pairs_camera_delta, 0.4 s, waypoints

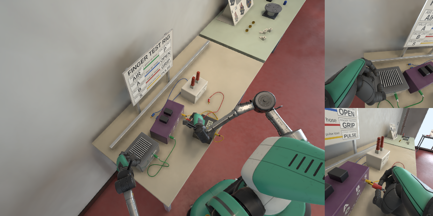R 162 78 1206, -37 18 91, 44 -83 34, 2, tips 18 34 106, 18 57 108, 6 46 63, -10 43 56, -22 42 51. L -136 238 964, 45 -1 90, 84 35 -41, 12, tips 17 -28 106, 17 -66 108, 7 -44 74, -10 -40 66, -21 -39 60. Base. Camera 1185, -5 -53 -85

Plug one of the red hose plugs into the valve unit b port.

R: position x=-1 y=+1 z=+2 rotation rx=+0.0 ry=+0.2 rz=+0.1 grip=-2 thumb thumb_x=+1 thumb_y=+5 thumb_z=-2 index index_x=+1 index_y=-6 index_z=-3 middle middle_x=+0 middle_y=+0 middle_z=-1 ring ring_x=+0 ring_y=+0 ring_z=+0 little little_x=+1 little_y=-1 little_z=+1 | L: position x=+1 y=+0 z=+0 rotation rx=-0.1 ry=+0.5 rz=+0.2 grip=-1 thumb thumb_x=+0 thumb_y=+1 thumb_z=+0 index index_x=-1 index_y=+0 index_z=+0 middle middle_x=+0 middle_y=+0 middle_z=-1 ring ring_x=+0 ring_y=+0 ring_z=-1 little little_x=+1 little_y=+0 little_z=-1 | base forward=+0 left=+0 turn_left=+0.0
